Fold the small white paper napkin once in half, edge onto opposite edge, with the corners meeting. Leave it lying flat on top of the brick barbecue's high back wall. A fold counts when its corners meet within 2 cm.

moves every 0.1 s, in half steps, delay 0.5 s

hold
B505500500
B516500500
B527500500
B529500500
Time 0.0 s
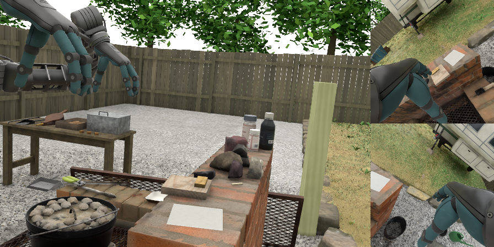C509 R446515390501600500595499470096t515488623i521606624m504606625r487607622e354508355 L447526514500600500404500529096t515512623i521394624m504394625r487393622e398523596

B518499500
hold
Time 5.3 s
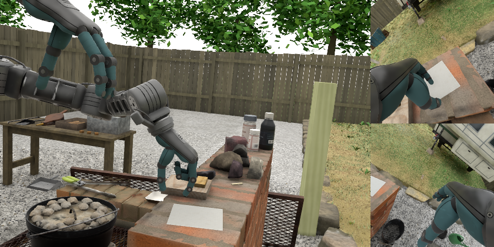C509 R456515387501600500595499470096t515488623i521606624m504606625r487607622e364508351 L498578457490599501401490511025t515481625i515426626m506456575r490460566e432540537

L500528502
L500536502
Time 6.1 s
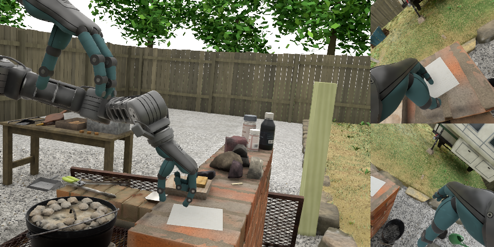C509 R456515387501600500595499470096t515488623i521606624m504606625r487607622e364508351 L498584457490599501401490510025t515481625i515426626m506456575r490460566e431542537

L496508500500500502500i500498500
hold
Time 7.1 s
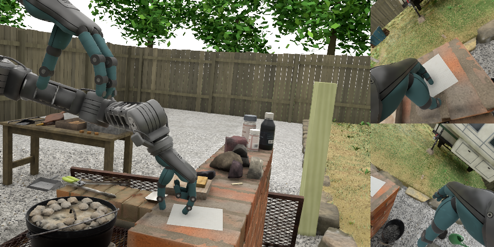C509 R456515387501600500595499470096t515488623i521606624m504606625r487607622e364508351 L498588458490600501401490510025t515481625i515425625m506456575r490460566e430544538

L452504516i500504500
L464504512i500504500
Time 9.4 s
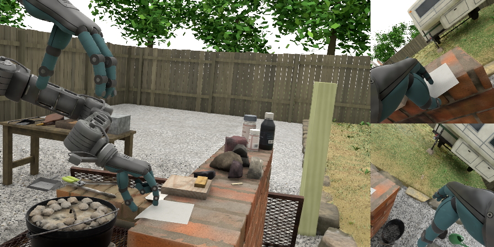C509 R456515387501600500595499470096t515488623i521606624m504606625r487607622e364508351 L480590464544590495411544512025t515481625i515426625m506456575r490460566e423554560

L508502498496500480500t500501500i499500500
L506500498498500488500t500498500i500502500m500500499
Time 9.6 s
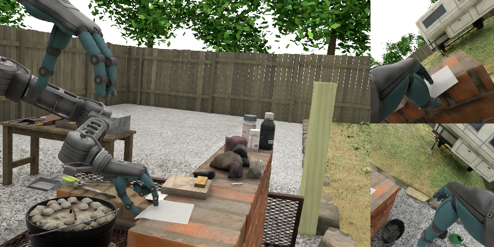C509 R456515387501600500595499470096t515488623i521606624m504606625r487607622e364508351 L480591464555583493418556511025t515481625i515426625m506456575r490460566e421556561

L506496500t500496500i500504500m500500501r500500501
L504494500
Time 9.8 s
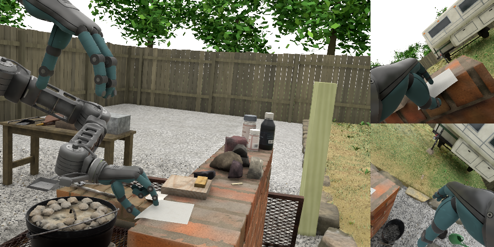C509 R456515387501600500595499470096t515488623i521606624m504606625r487607622e364508351 L480592464564576491425565511024t515480625i515426625m506456575r490460566e421557561

L500492500t500496500i500504500
L498494502t500496500i500504500
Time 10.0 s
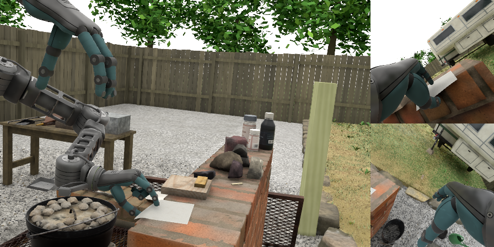C509 R456515387501600500595499470096t515488623i521606624m504606625r487607622e364508351 L482593463574567489434574510020t515477624i515428625m506457573r490460565e420560560

L496494502i500504500
L496494502t500496500i500504500
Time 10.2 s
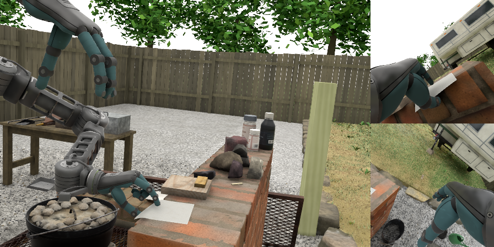C509 R456515387501600500595499470096t515488623i521606624m504606625r487607622e364508351 L482592463576564489436577510020t515477624i515428625m506457573r490460565e420560560

L496494500t499497500i500505500
L496496500t499497500i500505500
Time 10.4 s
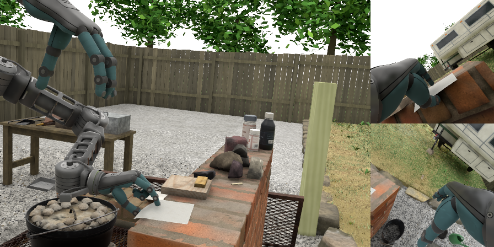C509 R456515387501600500595499470096t515488623i521606624m504606625r487607622e364508351 L483592463576564489437577510016t516474624i515431625m506457574r490460566e420560560

L494498500t499496500i500505500
L494500502t500496500i500505500
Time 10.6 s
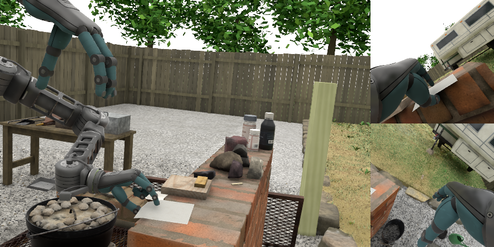C509 R456515387501600500595499470096t515488623i521606624m504606625r487607622e364508351 L482591463576564489437577510012t516471624i515434625m506457574r490460566e420560560

Lt500496500i500505500
L500498500t500496500i500505500
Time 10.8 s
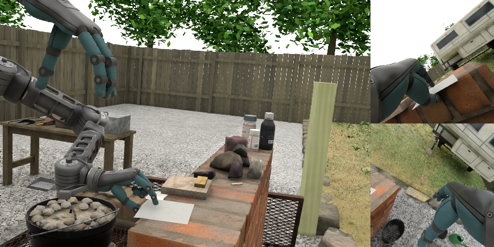C509 R456515387501600500595499470096t515488623i521606624m504606625r487607622e364508351 L482591463576564489437577510009t516470624i515435625m506457574r490460566e420560560

Lt500496500i501505500
L500496500500500502500t500496500i501506499
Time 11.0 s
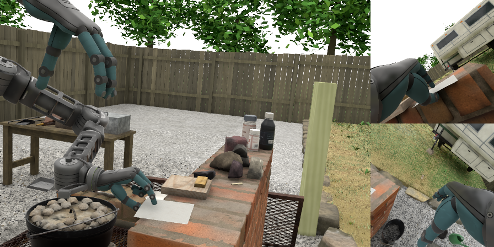C509 R456515387501600500595499470096t515488623i521606624m504606625r487607622e364508351 L482590463576564489437577510006t515468624i515438625m506457574r490460566e420560560

L500492500500500506500t500496500i501506499
L504484500502500510500t500495500i501505499e508482504
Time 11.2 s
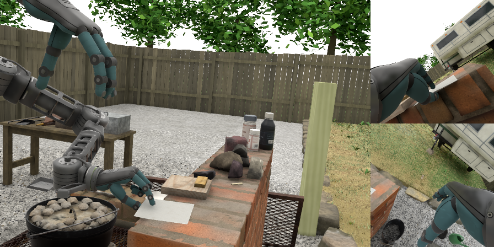C509 R456515387501600500595499470096t515488623i521606624m504606625r487607622e364508351 L481590464576564489436577510001t515465624i516442626m506457574r490460566e419560561

L508476498502500516500t500493500i501506499e512474504
L512472498504500524500t500492499
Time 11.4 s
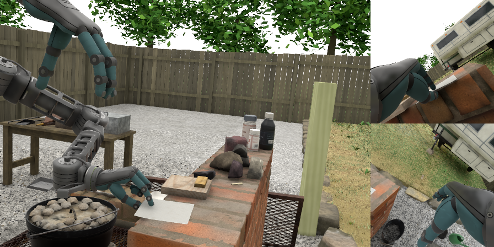C509 R456515387501600500595499470096t515488623i521606624m504606625r487607622e364508351 L481590463576564489437577510000t515463624i516445626m506457574r490460566e420560561

L518470498504500530500t501494498m500500499r500500499
L520472496506502532500m500500498r500500498
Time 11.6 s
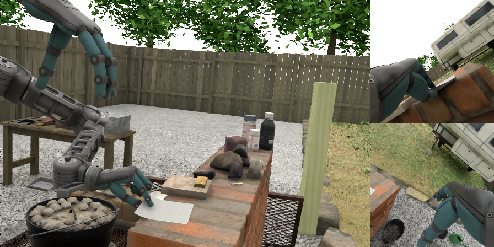C509 R456515387501600500595499470096t515488623i521606624m504606625r487607622e364508351 L481590463576565489436576510000t515461624i517447626m506457574r490460566e420560561

L524476496506502532500m500500497r500500497
L524482496504500530500
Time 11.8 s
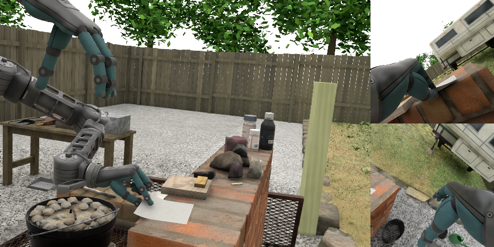C509 R456515387501600500595499470096t515488623i521606624m504606625r487607622e364508351 L481588463572568490433573510000t515461625i517447626m506457574r490460566e421557561

L518488496504500524500m500500498
L512494496502500516500
